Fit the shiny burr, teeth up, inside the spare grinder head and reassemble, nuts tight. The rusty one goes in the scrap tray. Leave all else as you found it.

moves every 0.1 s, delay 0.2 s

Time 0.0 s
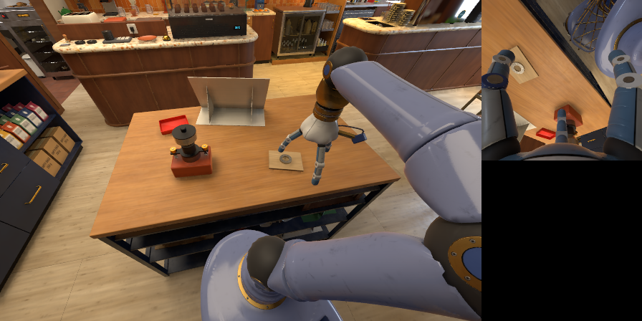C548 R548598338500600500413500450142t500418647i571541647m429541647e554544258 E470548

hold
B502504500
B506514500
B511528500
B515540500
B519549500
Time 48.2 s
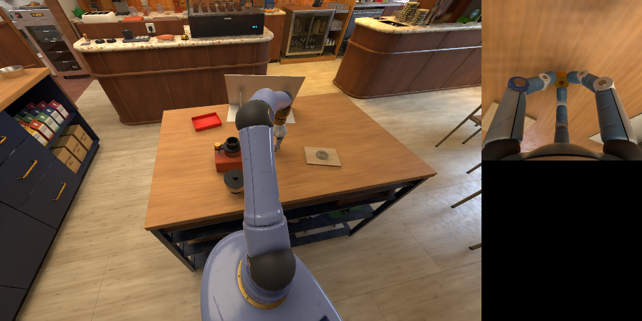C548 R540654410500600499490501599019t500482646i515509646m486508646e507566341 E470548

hold
hold
R500500500
Rt500510496i490491495m510493495
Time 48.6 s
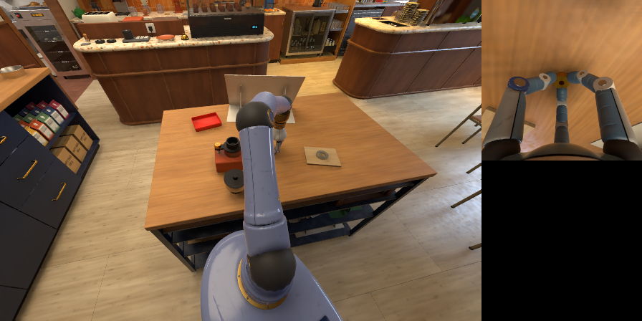C548 R540658410500600500490500599019t500482646i515509646m486508646e507567342 E470548

Rt500503499i497497499m503498499
R500499500t500499500i501500500m499500500
Rt500499500i501501500m499501500
R500497500t500498499i501501499m499501499
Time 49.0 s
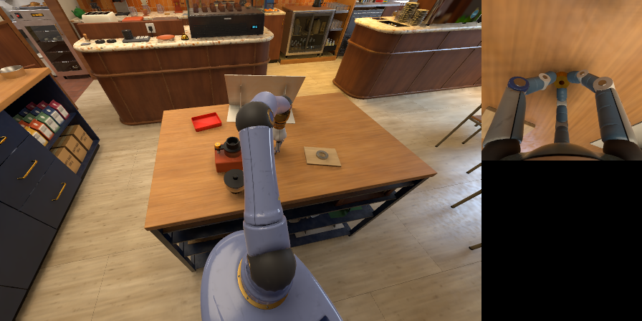C548 R541658410500600500490500599021t500481647i516510646m485509646e507567342 E470548

R500489500t500498499i502501499m498501499
R499479500t500497500m497501500
R495466499i502501500
R489455497i502501501m497502501e493485486
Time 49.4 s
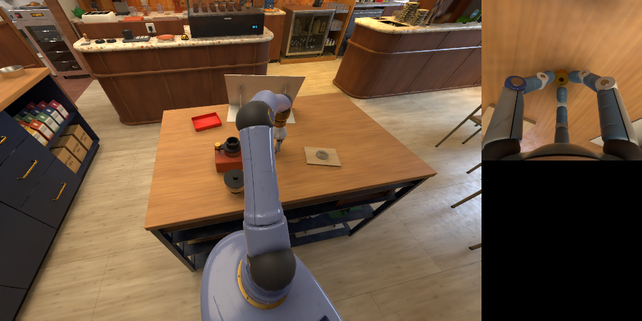C548 R540653410500600500490500599026t500478646i518511645m483510645e507565340 E470548

R477451493t500499500e487481481
R465453489e484479477
R456457487e482480474
R451463485499499500500
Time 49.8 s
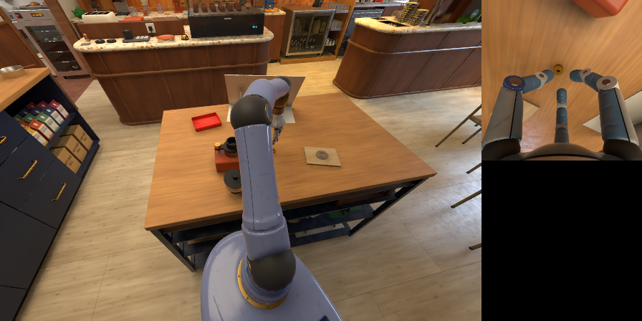C548 R533636408500600501490499599030t500477646i520512646m480512646e504560335 E470548

R446469484i501500500
R443474483
R441479483
R442483482m499500500
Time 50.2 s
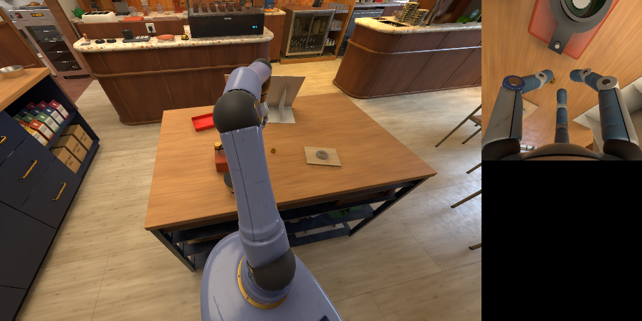C548 R512621401500600500489500599031t500476646i520512646m480512646e496551323 E470548

R441489482
R442495483500499500500e481497484
R452506486
R465514489
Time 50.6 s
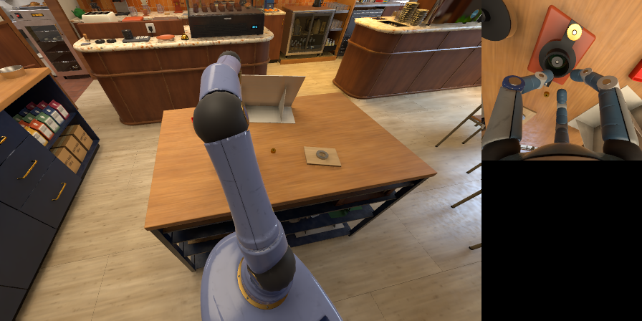C548 R487615394500600500489500599031t500476646i521512646m479512646e489547314 E470548

R482519494499500501500
R493519498
R499512500
hold
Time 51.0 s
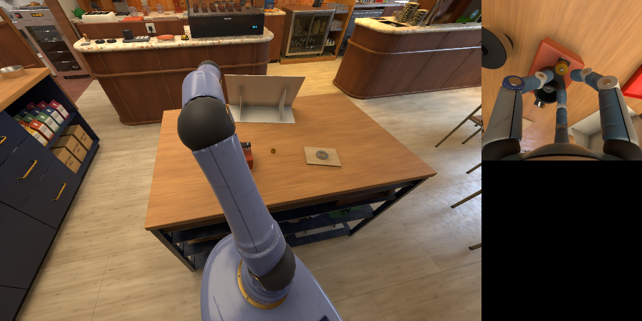C548 R474622390500600500489500599032t500476646i521512646m479512646e483548310 E470548

hold
R501507499
R501514499
R500516499
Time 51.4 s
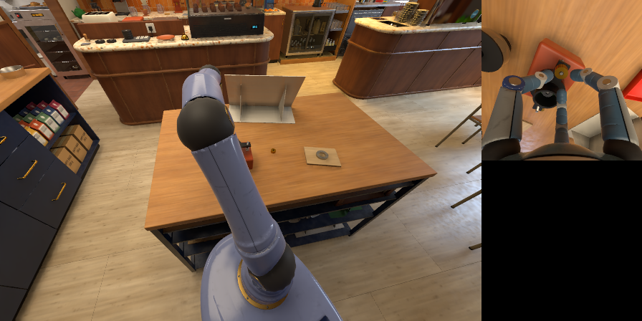C548 R474624390500600500489500599032t500476646i521512646m479512646e483548311 E470548

R500512500
R500507500
hold
hold
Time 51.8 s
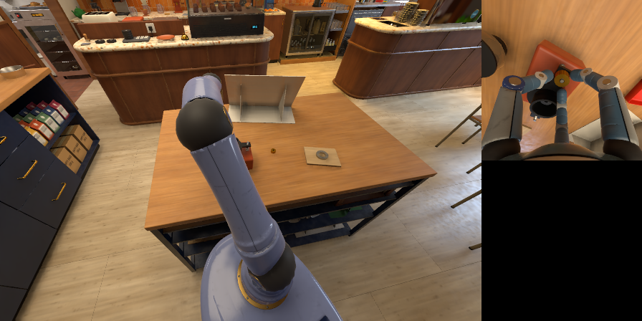C548 R474629390500600500488500599031t500476646i521512646m480512646e482549311 E470548

hold
Rt500505500i496498500m503498500
hold
Rm503497500
Rt500505500i496498500m503497500
Rt500499500i500501500m503498500
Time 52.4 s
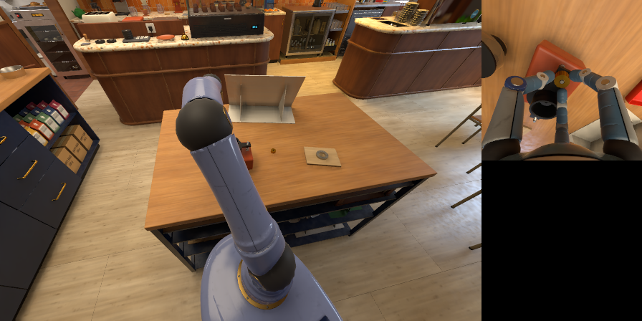C548 R474629390500600500488500599026t500480646i519510646m481511646e482549311 E470548

Rt500499500m503498501
Rt500505498i494497497m504498498
Rt500514494i484491492m513493492
Rt500514494i483490492m514492492
Rt500515493i482489490m516491491
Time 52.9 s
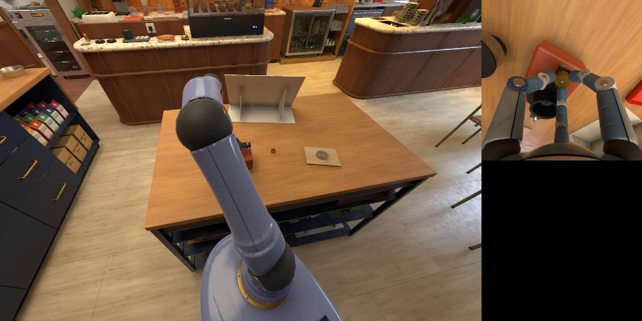C548 R474629390500600500488500599021t500481647i517510646m485509646e482549311 E470548

Ri482488489m516491490
hold
Rt500515493
Rm516492491
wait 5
R499499500500496500500
R499499500500491500500
R499499500500487500500t500516492i481486488m518492490
R499499500501483500500t500519490i479485486m520491488
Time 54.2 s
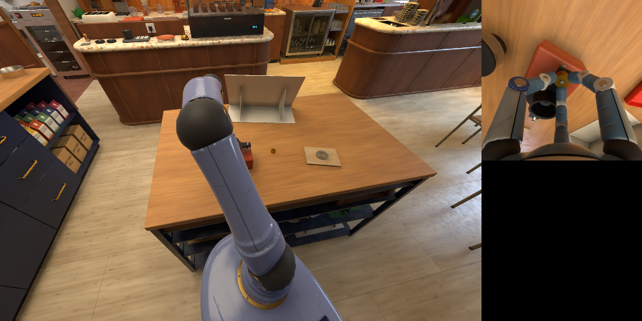C548 R474630390500600500484500599019t500483646i515511646m486507645e482549311 E470548

R500499500501476500500t500521489i477483484m523490486
R500499500500468500500t500522488i476483483m524489485
R500499500500457500500
R499499500500449500500e507498502
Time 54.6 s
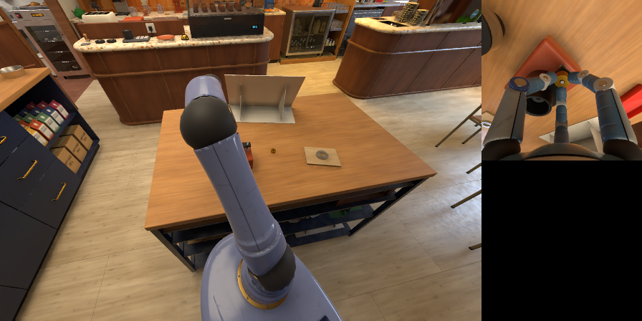C548 R474630390500600500456500590018t500483646i515511646m486508645e484548311 E470548

R499499500500446500500
R499499499500444500500
R500499499500444501500
R500499499500444500500
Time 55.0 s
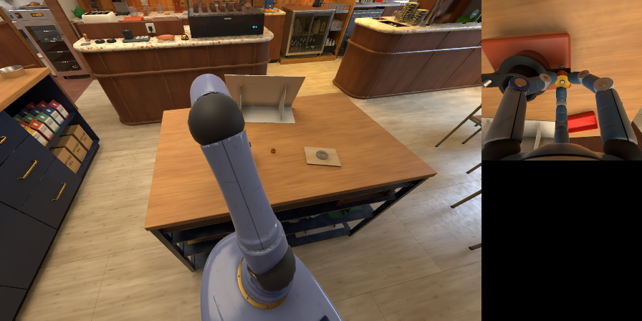C548 R474630390500600500407500536018t500483646i515511646m486507645e487547312 E470548

R500499499500443500500
R500499499500444500500
R501499499500444500500i476481482m524491485e507499501
R501499499500444501500
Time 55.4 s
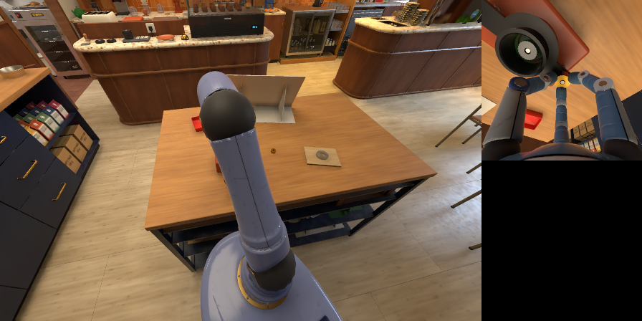C548 R474630390500600500411500454018t500484646i515511646m486507645e492546314 E470548

R501499499500444501500
R502499499501448500500
R502499499501467500500
R502499499500488500500
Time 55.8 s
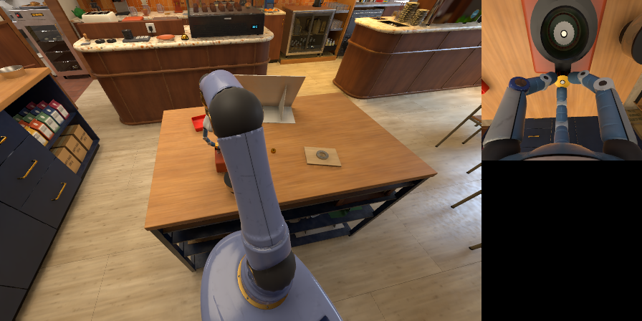C548 R473629390500600500473500404018t500484646i515511646m486508645e496546315 E470548

hold
R502499500
Rt500516492i481486488m518493490
R502499500500503500500t500505498i493495497m507497497
R502499500500507500500t500499500i501500500m499500500
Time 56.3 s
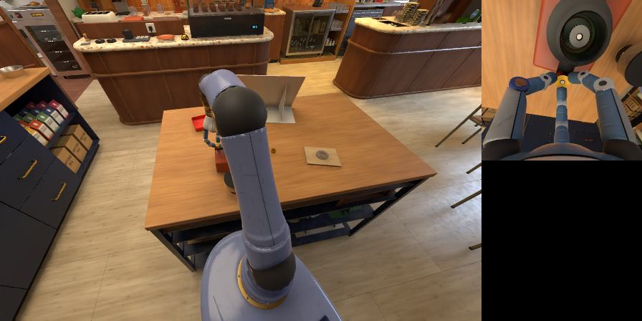C548 R473629390500600500492500400018t500484646i515511646m486508645e497546315 E470548

R502499500500514500500t500499500i501500500m499500500
R502500500499523500500t500498500i501501500m499500500
R501500500499536500500t500498499i502501499m499500499
R501500500500547499500i501501500
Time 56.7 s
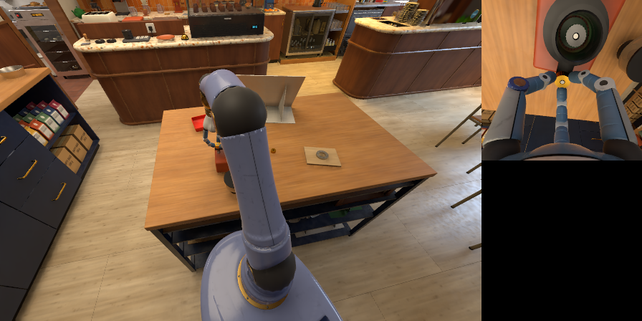C548 R474629390500600500478500402023t500481647i517511646m483510646e497546315 E470548

R500500500500551499500e489501496
R500500500500552500500
R500500500500552500500
R500499500500552500500
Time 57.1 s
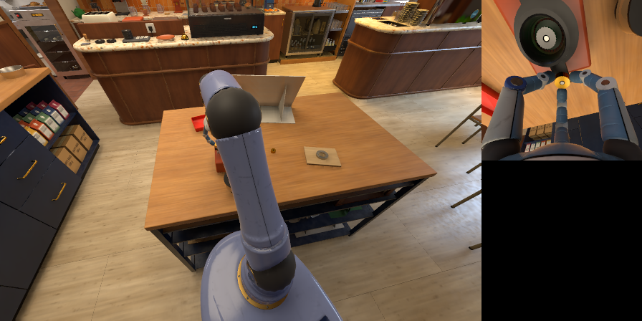C548 R474629390500600500428500431026t500480646i518512646m482510646e494546314 E470548

R500500500499552500500
R500500500499552500500t500500501
R501500500500552500500e489503497
R500500500500552500500t500499501i500499500m499501501
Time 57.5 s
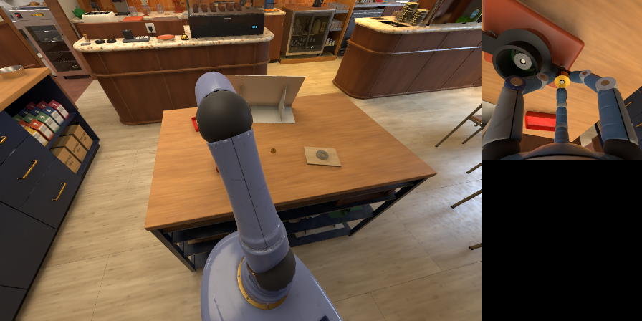C548 R474629390500600500400500502026t500480645i518512646m482510646e490546313 E470548

R499500500500552500500i501499500
R500499500500552500500t500498500
R501499500500552500500m499501500
R500500500499549500500
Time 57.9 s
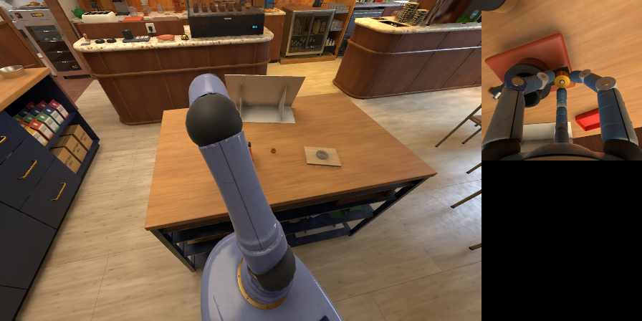C548 R474629390500600500437500578027t500479647i518511646m482511646e485548312 E470548

R500501500500530500500
R500500500500511500500
hold
R500500500500500500500
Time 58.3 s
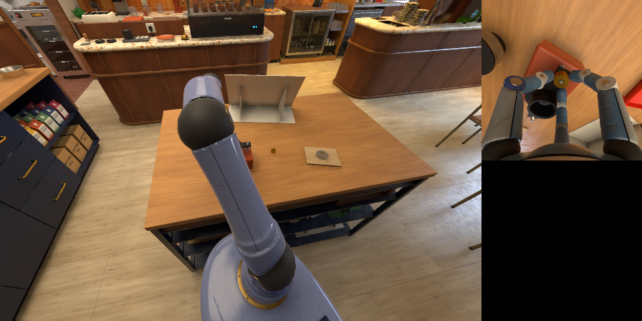C548 R474629390500600500487500599028t500478646i519511646m481511646e483549311 E470548

hold
Rt500503500i498499500m501499500
R500500500500498500500t500505500i496498500m503498500
R500500500500497500500
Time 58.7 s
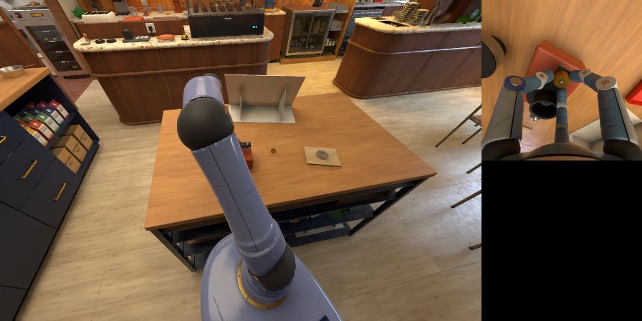C548 R474629390500600500489500599028t500478646i519511646m481511646e483548311 E470548

R500500500500497500500t500505500i496497500m503498500
R500500501500496500500t500499500i501500500m504498500
R500500501500493500500t500502499i499498499m501500500
R500500500500487500500t500507497i493495496m506497497e499500500
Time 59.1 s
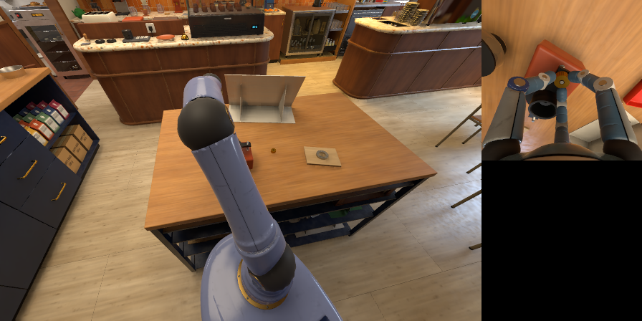C548 R474629390500600500485500599022t500481647i516510647m483510646e483548311 E470548

R500500500500471500500t500512495i487492494m510494494
R500500500500455500500i488493494
R500499500500448500500i489492494m511494494
R500499500500446500500t500512494i488491493m512494493
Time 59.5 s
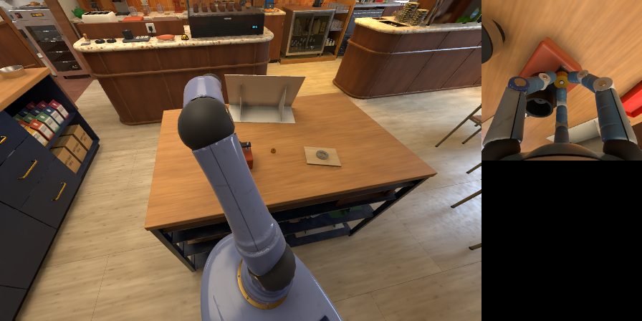C548 R474629390500600500454500589019t500482647i515510646m485508646e485548312 E470548

R500499500500446500500t500513494i486490492m514493492
R500499500500447501500m515492492
R500499499500446501500e507497501
R500499499501446500500
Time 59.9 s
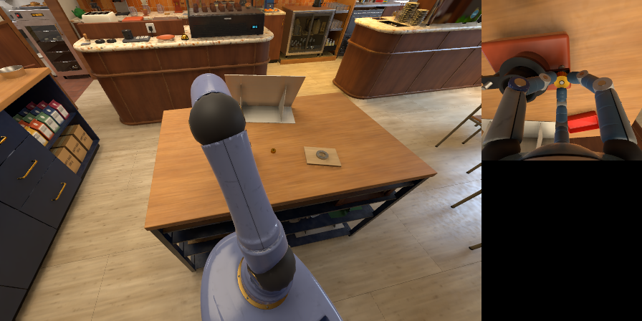C548 R474629390500600500404500529019t500483646i515509646m485509646e490547313 E470548

R499499499501446500500
R499499499500446500500
R499499499500447500500
R500499499500446501500
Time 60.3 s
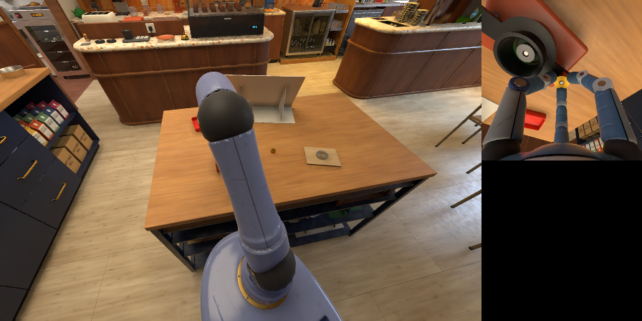C548 R474630390500600500408500460019t500483646i514510646m485508646e492546313 E470548

R500500499500446501500
R499500499500450500500
R499499499500469500500
R499500499500488500500
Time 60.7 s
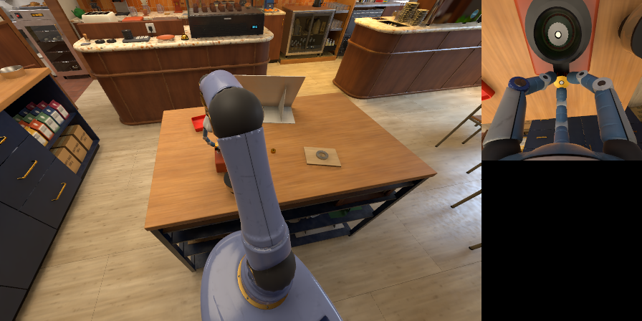C548 R473630390500600500465500406019t500482646i515509646m485508646e496546315 E470548

hold
hold
R499500499500502500500t500507497i493495496m507496496
R499499499500506500500t500501500i499500500m501500500
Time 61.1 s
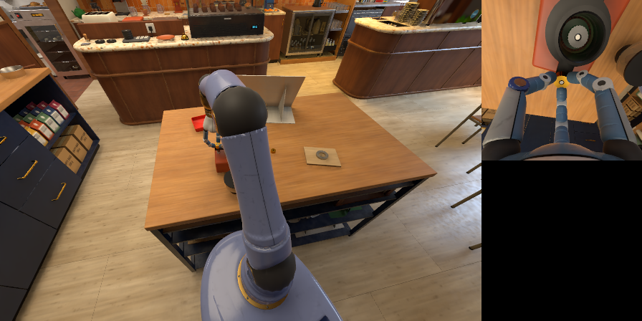C548 R473630390500600500492500400019t500482647i515509646m485508646e497546315 E470548

R500499499500514500500t500499500i501501500m499500500
R500500500500523500500t500499500i501501500m498501500
R500500500500536500500t500498499i501501499e492502498
R500500500499547500500i501502500m498501500
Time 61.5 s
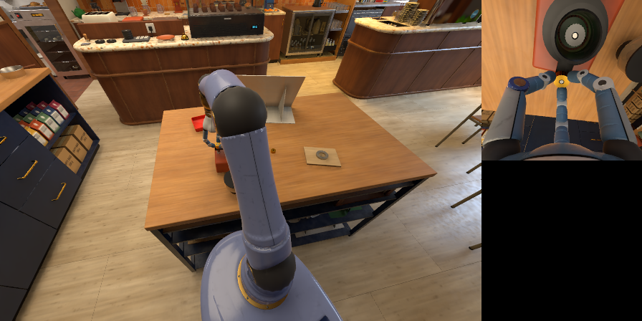C548 R473629390500600500478500402022t500480647i517510647m484509646e497545315 E470548

R500500500499552500500t500498500
R501500500500553500500t500499500i501501500
R501500500500552500500
R501499500500553500500i501500500m499500500
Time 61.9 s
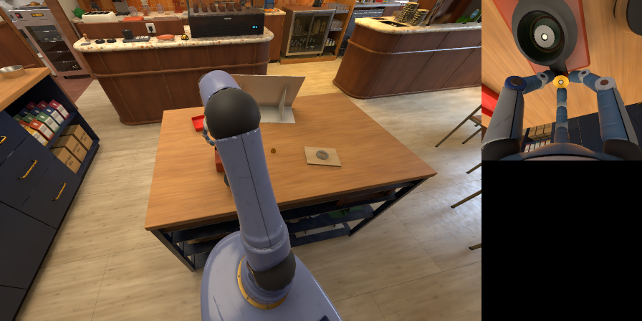C548 R473629390500600500428500431026t500478647i518511646m483510646e494546314 E470548

R500499501500552500500m499501500e489502497
R500500501500552500500
R500500500500552500500
R501500500499551500500
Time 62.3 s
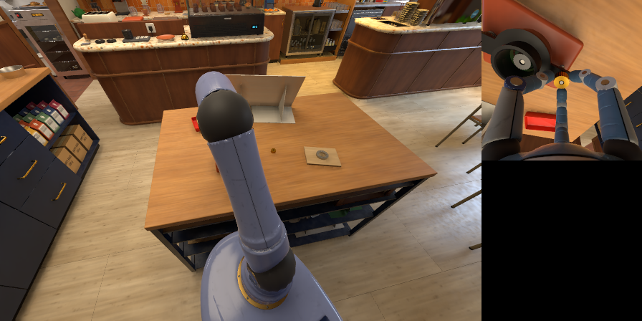C548 R473629390500600500401500512027t500478647i518511646m482511646e489547313 E470548

R501500500499552500500i501500500m499500500
R501500501500552500500
R500499500500552500500e487504497
R500499500500549500500
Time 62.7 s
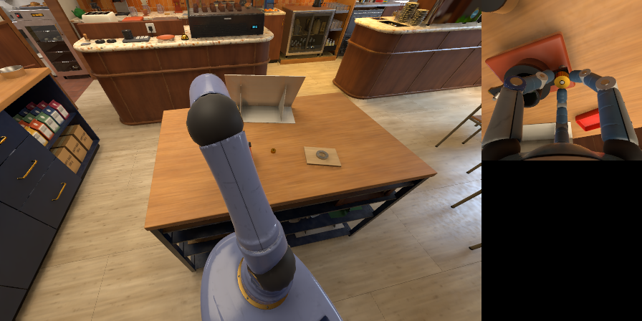C548 R474629390500600500437500578028t500478647i519511646m481511646e486548312 E470548

R500500500500530500500
R501500500500511500500
hold
hold
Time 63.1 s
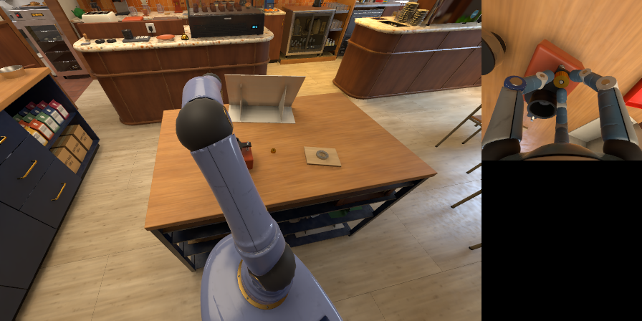C548 R474629390500600500487500599029t500478647i519511646m481511646e482549311 E470548

R500500500500498500500t500503500i498499500m502499500
R500500500500497500500t500505500i496498500m503498500
R500500500500497500500t500505500
R500500500500496500500t500501500i496498500m503498500
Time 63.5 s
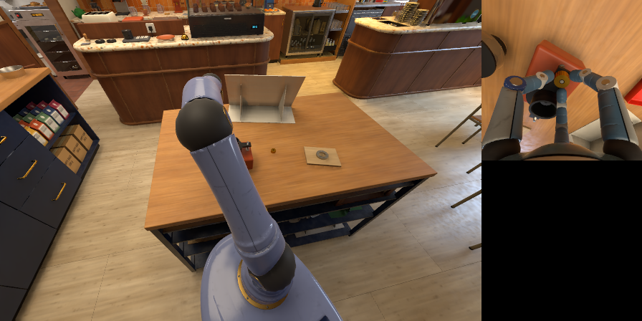C548 R474629390500600500487500599028t500478647i519511646m481511646e482549311 E470548

R500500500500493500500t500499500i501500500m504498501
R500500500500487500500
R500500500500471500500t500507497i494496497m505498497
R500500500500455500500t500512495i487492494m510494493
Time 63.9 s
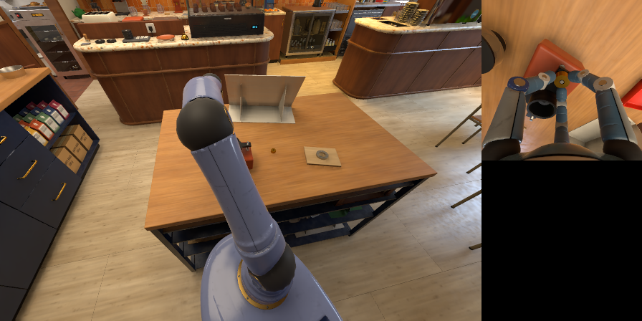C548 R474629390500600500478500598023t500480647i517510647m484509647e483548311 E470548

R499500500500447500500t500514494i483490491m514492491
R500499500500446500500t500513494i484490491m515493491
R500499500500446500500
R500499500500446500500e507497501
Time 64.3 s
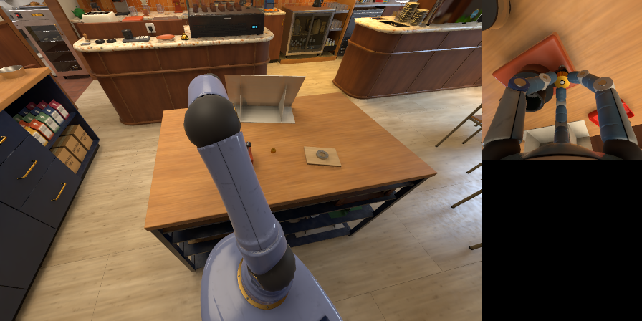C548 R474629390500600500423500564019t500483646i515510646m485507646e488547312 E470548

R499499499500446500500
R499499499500446501500
R500499499500446501500
R499499499501446500500
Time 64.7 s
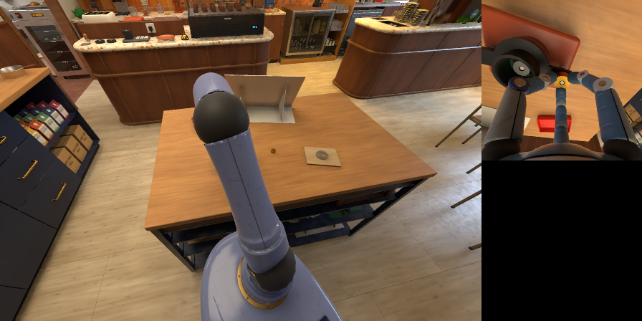C548 R474630390500600500400500500019t500483646i515510646m484507646e490547313 E470548

R499499499501446500500i486489492m516495492
R499499499500446501500
R500499499500446501500e506500502
R500499499500450500500
